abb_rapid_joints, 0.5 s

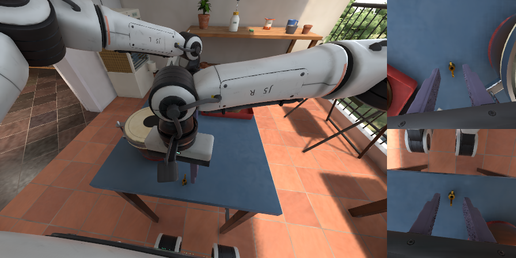R joints 106 3 -94 106 -76 83 -73, 303 61 51, -1 0 -100, 8 100 0, 45. L joints 115 9 -127 67 -53 74 88, 552 82 49, 0 0 -100, -69 72 0, 45. Torso joints 216. Base. Head 8 46. Camera 150 11 406, 69 10 -72, 14 -99 0
T_ROB_R: MoveAbsJ [105.5,2.6,-93.7,106.4,-75.5,82.7,-73.1], vmax, fine, tool0;
T_ROB_R: g_MoveTo 44.8;
T_ROB_L: MoveAbsJ [115.4,9.1,-126.7,67.3,-52.8,73.7,87.9], vmax, fine, tool0;
T_ROB_L: g_MoveTo 44.8;
Set_torso [215.5];
Set_base [0.0,0.0,0.0];
Set_head [8.0,46.0];

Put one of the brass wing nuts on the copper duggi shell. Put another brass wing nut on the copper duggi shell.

T_ROB_R: MoveAbsJ [104.6,2.3,-95.7,107.2,-77.4,80.8,-76.9], vmax, fine, tool0;
T_ROB_L: MoveAbsJ [114.1,9.2,-127.4,68.0,-53.5,71.8,89.1], vmax, fine, tool0;
Set_base [-0.2,0.0,0.0];
